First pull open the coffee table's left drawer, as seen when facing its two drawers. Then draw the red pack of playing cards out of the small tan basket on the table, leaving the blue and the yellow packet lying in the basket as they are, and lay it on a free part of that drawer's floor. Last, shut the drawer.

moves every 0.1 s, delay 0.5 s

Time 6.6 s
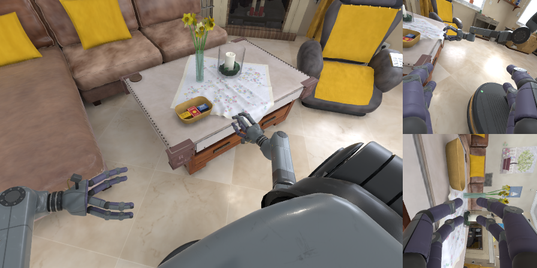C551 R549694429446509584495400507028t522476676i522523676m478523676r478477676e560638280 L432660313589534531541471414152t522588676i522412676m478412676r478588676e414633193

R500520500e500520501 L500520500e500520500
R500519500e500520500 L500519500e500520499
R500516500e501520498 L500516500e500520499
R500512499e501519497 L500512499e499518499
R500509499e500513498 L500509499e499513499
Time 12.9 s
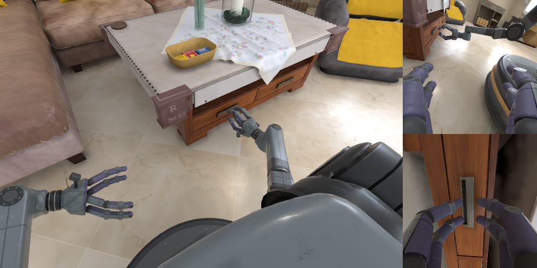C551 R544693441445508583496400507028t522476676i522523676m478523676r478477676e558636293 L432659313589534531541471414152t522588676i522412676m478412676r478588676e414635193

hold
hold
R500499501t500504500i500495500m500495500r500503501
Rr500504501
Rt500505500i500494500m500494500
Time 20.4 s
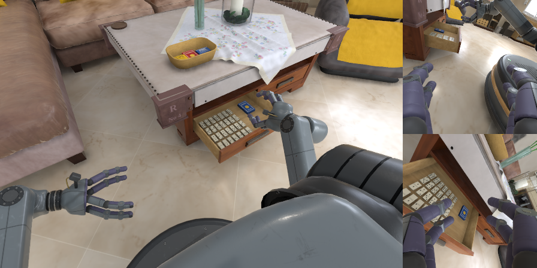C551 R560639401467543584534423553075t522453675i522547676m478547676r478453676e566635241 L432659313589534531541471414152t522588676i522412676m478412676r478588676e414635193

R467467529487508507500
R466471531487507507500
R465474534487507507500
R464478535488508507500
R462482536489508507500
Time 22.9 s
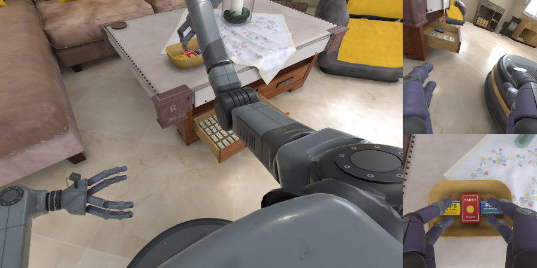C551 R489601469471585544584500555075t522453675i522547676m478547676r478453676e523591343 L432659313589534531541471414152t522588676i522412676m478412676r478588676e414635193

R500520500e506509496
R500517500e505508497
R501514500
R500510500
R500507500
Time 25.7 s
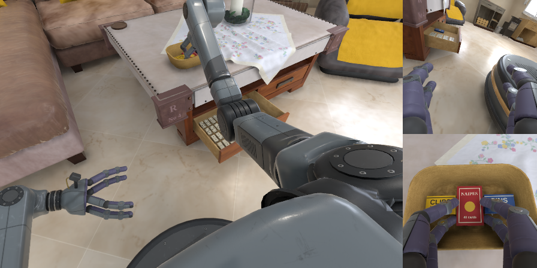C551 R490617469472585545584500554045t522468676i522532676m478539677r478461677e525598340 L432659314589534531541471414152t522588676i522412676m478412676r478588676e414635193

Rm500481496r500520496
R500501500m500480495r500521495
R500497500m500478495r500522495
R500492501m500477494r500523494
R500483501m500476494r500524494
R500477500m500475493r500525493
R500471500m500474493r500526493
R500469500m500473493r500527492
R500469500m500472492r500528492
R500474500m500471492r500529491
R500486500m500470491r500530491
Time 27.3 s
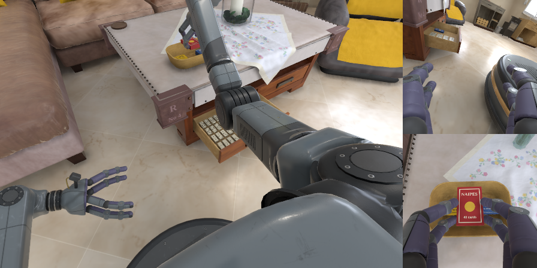C551 R490599469472585545584500554045t522468676i522532676m478539677r478462677e523589344 L432659313589534531541471414152t522588676i522412676m478412676r478588676e414635193

R500500499t500497500i500504500m500467489r500533489
R508500495t500495500i500505500m500469489r500532489
R519499489t500496500m500468489
R529499484499500500500m500468489r500532489
R535499481m500468489r500532489
R540499478498500499500
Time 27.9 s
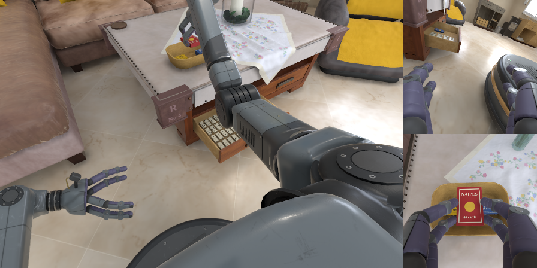C551 R490597469471585545584500554045t522468676i522532676m478538677r478462677e523589344 L432659313589534531541471414152t522588676i522412676m478412676r478588676e414635193

R544498475m500468489r500532489
R546498474m500467489e521518492
R547499474498499499500r500532489
R547499474
R547498474498500499500r500533489
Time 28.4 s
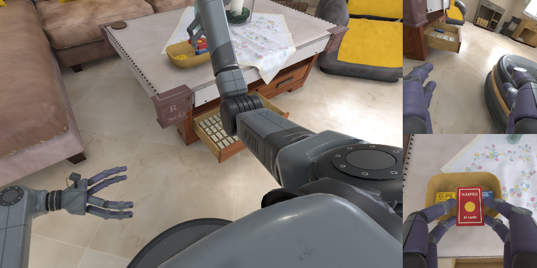C551 R501597462471585544584500554054t522463676i522537676m478538676r478462676e528596341 L432659313589534531541471414152t522588676i522412676m478412676r478588676e414635193

R547499474
R547500474498500499500m500466489
R547504475e522510492
R547509477497500499500e538512488
R546517480r500534489e541513484
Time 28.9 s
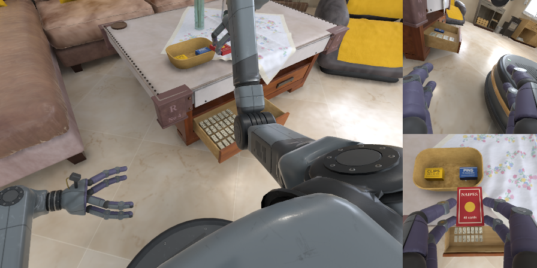C551 R526597448472586543584500555055t522463676i522537676m478538676r478462676e538607336 L432659313589534531541471414152t522588676i522412676m478412676r478588676e414635193

R543523483498500499500e528513482
R538532488498500499500m500465489
R533539492498500499500
R526545497498500499500
R520548501
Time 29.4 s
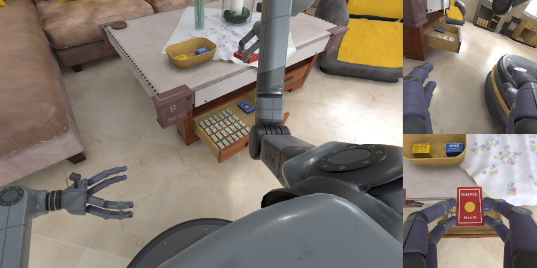C551 R552598434474588540584500554055t522463676i522537676m478538676r478462676e551614330 L432659313589534531541471414152t522588676i522412676m478412676r478588676e414635193

R515550505499500498500r500535489
R513551507499500498500m500464489
R511551507499500499500
R510551507499500499500
R509551507
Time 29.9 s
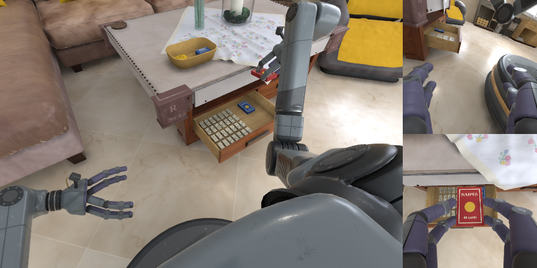C551 R572618428475589538584501554055t522463676i522537676m478538676r478462676e561621320 L432659313589534531541471414152t522588676i522412676m478412676r478588676e414635193

R508551507500501499500
R507551506500501499500m500463489r500536489e504503493
R506551504
R504550503500500499500
R502549503r500536488
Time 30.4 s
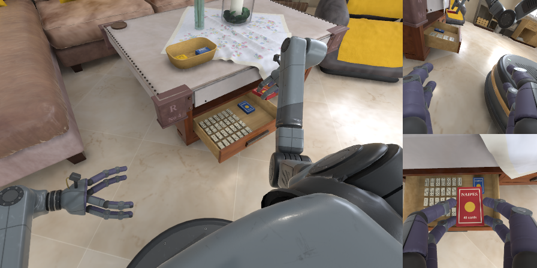C551 R579646431476591535584501555055t522463676i522537676m478538676r478462676e563625313 L432659313589534531541471414152t522588676i522412676m478412676r478588676e414635192

R501544502
R500537501m500462488
R499530500
R500525500r500537488
R500519500
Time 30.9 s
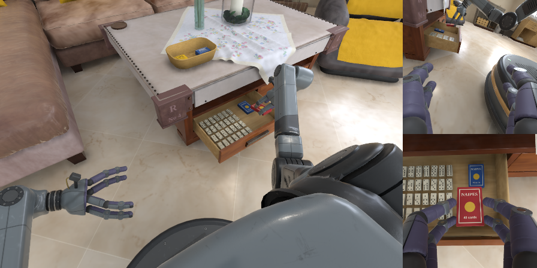C551 R583675434477591534584501555055t522463676i522537676m478538676r478462676e564627310 L432659313589534531541471414152t522588676i522412676m478412676r478588676e414635192

R500512500
R499506500
R499503500
Rm500461488r500538488
hold
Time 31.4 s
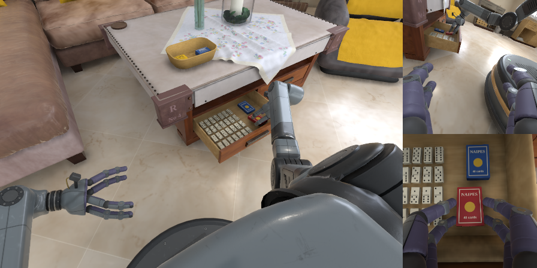C551 R583696435477591534584501555055t522463676i522537676m478538676r478462676e564627310 L432659313589534531541471414152t522588676i522412676m478412676r478588676e414635192

Rm500472493r500527493
Rm500512501r500488501
Rm500513501r500487501
Rr500487501
Rm500513500r500489500
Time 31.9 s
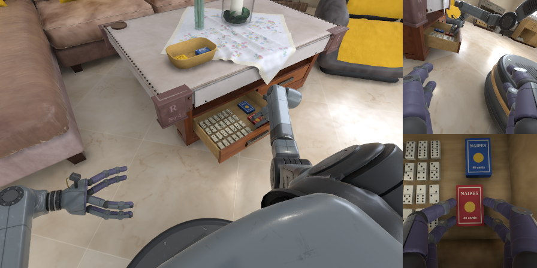C551 R583699435477591535584500555055t522463676i522537676m478538676r478462676e563627311 L432659313589534531541471414152t522588676i522412676m478412676r478588676e414635193

Rm500512500r500493499
Rm500511499r500494498
Rr500499499
Rm500502498r500502500
Rm500495499r500504500
Rm500491500
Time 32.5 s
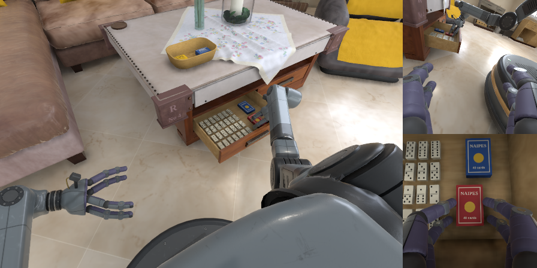C551 R583699435478591534584500555055t522463676i522537676m478550677r478449677e563627311 L432659313589534531541471414152t522588676i522412676m478412676r478588676e414635193

Rm500493501r500502500
Rm500497501
Rt500493500i500507500m500491500r500509500
R500493500t500485500i500515500m500499500r500501500
R500483500r500499500
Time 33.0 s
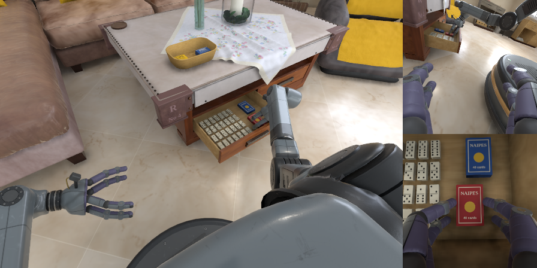C551 R583699435477591534584500555055t522463676i522537676m478558675r478446676e563627311 L432659313589534531541471414152t522588676i522412676m478412676r478588676e414635193

R500473500501500501500
R500467500502500502500m500502500
R500461498502500502500
R500455496502500501500
R500457486503500502500
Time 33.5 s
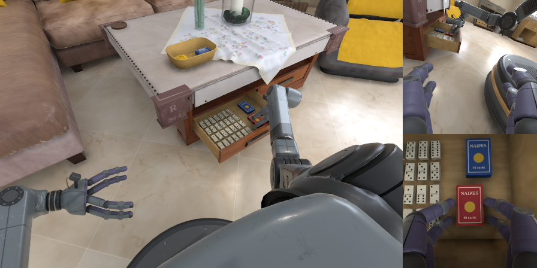C551 R583698435477591534584500555066t522457676i522542676m478548676r478452676e563627310 L432659313589534531541471414152t522588676i522412676m478412676r478588676e414635192

R501464472504500503500
R501478459505500504500
R501491452505500504500
R500500448505499504500
R500502448505499504500
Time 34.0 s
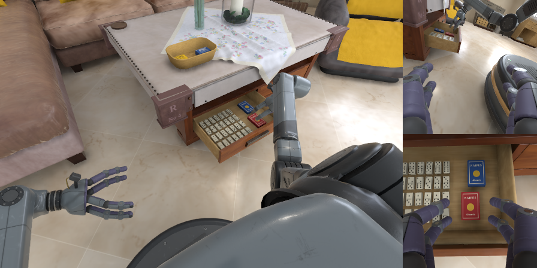C551 R583678434476589538584500554084t522448676i522551676m478551676r478449676e563629308 L432659313589534531541471414152t522588676i522412676m478412676r478588676e414635193

R500504448505500504500
R501507449505500504500
R501519455505500504500
R500533465504499504500
R499543479502499503500
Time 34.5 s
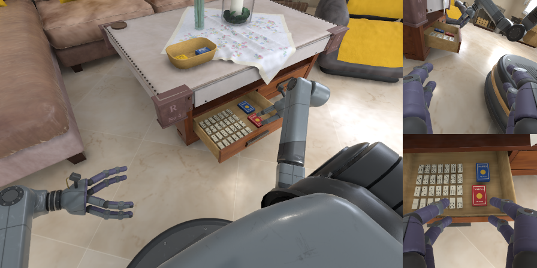C551 R583667412471584546584499554084t522448676i522551676m478551676r478449676e558638286 L432659313589534531541471414152t522588676i522412676m478412676r478588676e414635193

R500546492502500501500
R498543500
R497535504500500501500
R494522509
R491510513
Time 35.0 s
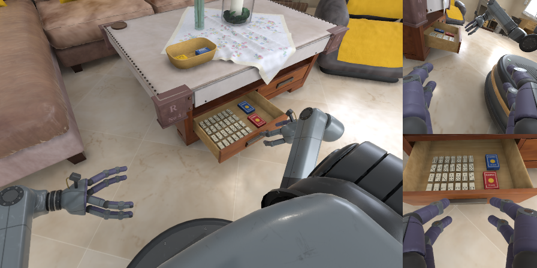C551 R583675387465576554584500554084t522448676i522551676m478551676r478449676e548641261 L432659313589534531541471414152t522588676i522412676m478412676r478588676e414635193

R490503514
R492500513
R490499515
R484499523501500500500
R480499530t501501500i500502501
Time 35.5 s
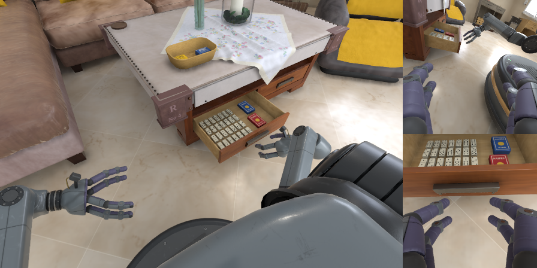C551 R581695387463575556584501555084t522448676i522551676m478551676r478449676e547641260 L432659313589534531541471414152t522588676i522412676m478412676r478588676e414635192

R476499534i500503501
R473499538t501502500
R471499542
R470499544i500503501
R469499546i500503502
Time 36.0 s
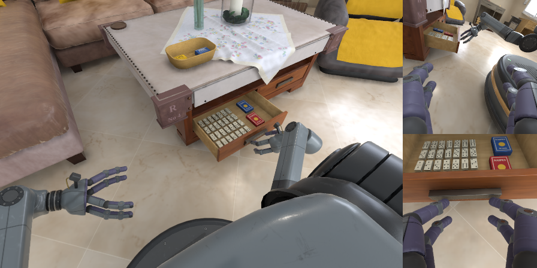C551 R577696395464575556584501554083t522448676i522550675m478551676r478449676e546641265 L432659313589534531541471414152t522588676i522412676m478412676r478588676e414635193

R470499545t501501501i500504502
R472499542
R474499537
R477500534
R480500529t501501500i500505501
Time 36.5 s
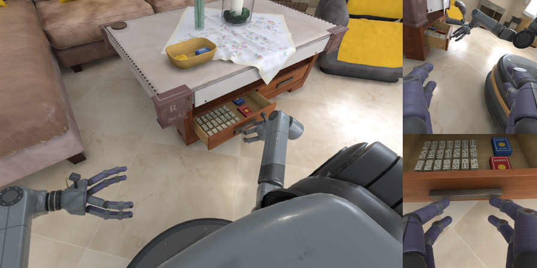C551 R567696411464575556584500554083t522448676i522550675m478551676r478449676e543640278 L432659313589534531541471414152t522588676i522412676m478412676r478588676e414635193

R483500525
R486500520
R488499517
R490499514
R492499511i500506500
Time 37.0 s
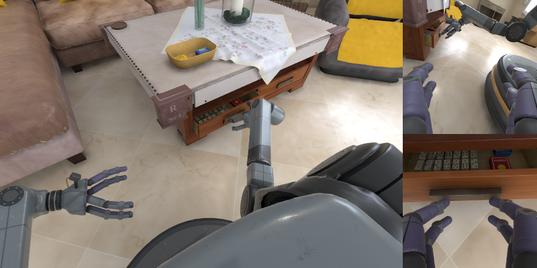C551 R553696432464575556584500554083t522448676i522550676m478551676r478449676e541637294 L432659314589534531541471414152t522588676i522412676m478412676r478588676e414635193

R493499510
R494499509
R495499508
R495499508
R495499508
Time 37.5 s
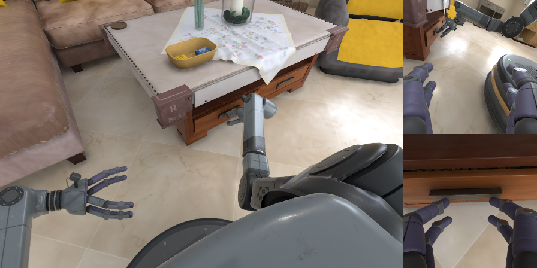C551 R547696441464575556584500554083t522449676i522551676m478551676r478449676e540634301 L432659313589534531541471414152t522588676i522412676m478412676r478588676e414635193

R495499507
R495499507
R495499507
R495499507
R495499507t500500499
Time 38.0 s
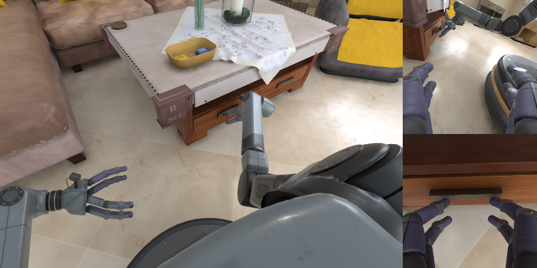C551 R546696443464575556584500554083t522449676i522551676m478551676r478449676e540633303 L432659313589534531541471414152t522588676i522412676m478412676r478588676e414635193

R495499507
R494499508i500507501
hold
Rt501501501
Ri500508501
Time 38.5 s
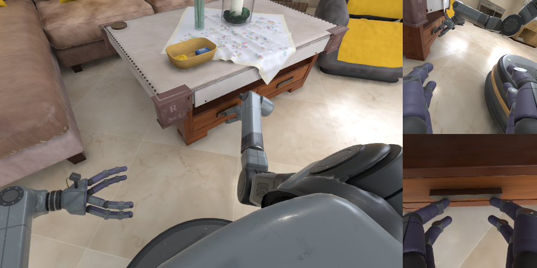C551 R545696444464575556584500554083t522449676i522551676m478551676r478449676e540632304 L432659313589534531541471414152t522588676i522412676m478412676r478588676e414635193

hold
R495499507t501500501i500510501m500502500r500499500
R498498501t501490501i500520500m500510500r500490500
R504497493t501480500i500532499m500518500r500482500
R511493483t501467498i500539495m500525500r500475500
R517489475498499499500t500471498i500525497m500526500r500475500
R520483471497500498500t500483499i500510500
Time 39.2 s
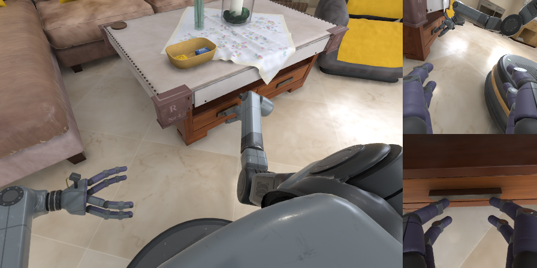C551 R545696444464575556584500554083t522448675i522550676m478551676r478449676e540632304 L432659313589534531541471414152t522588676i522412676m478412676r478588676e414635193

R520476470496500498500t499495501i500499503m500512500r500488500
R518475473496500498500
R516476477496500498500m500502500
R512481480496499498500i500498500
R509484485i500499500
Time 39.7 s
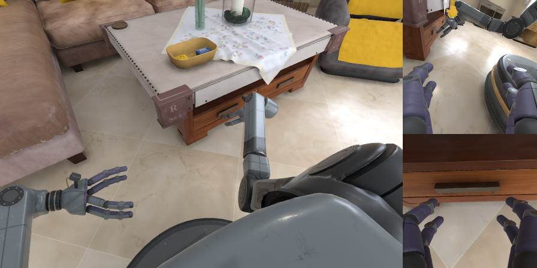C551 R549693437464575555584500554151t523418675i522589673m478576676r478424676e541635298 L432659313589534531541471414152t522588676i522412676m478412676r478588676e414635193

R505490491498500499500
hold
R500500499
hold
hold
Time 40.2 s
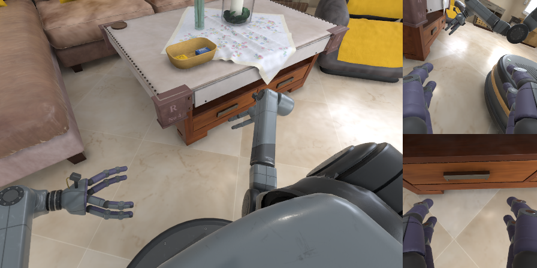C551 R558681423468580551584500554151t522412676i522588676m478588676r478412676e542638289 L432659313589534531541471414152t522588676i522412676m478412676r478588676e414635193

hold
hold
hold
hold
hold
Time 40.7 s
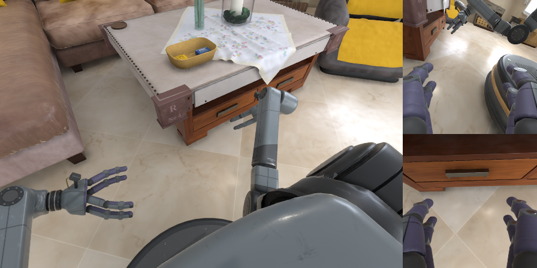C551 R560679421469581549584500554151t522412676i522588676m478588676r478412676e543638288 L432659313589534531541471414152t522588676i522412676m478412676r478588676e414635193

hold
hold
hold
hold
hold
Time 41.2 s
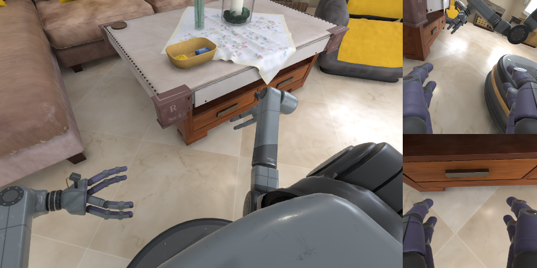C551 R560679421469581549584500554151t522412676i522588676m478588676r478412676e543638288 L432659313589534531541471414152t522588676i522412676m478412676r478588676e414635193

done
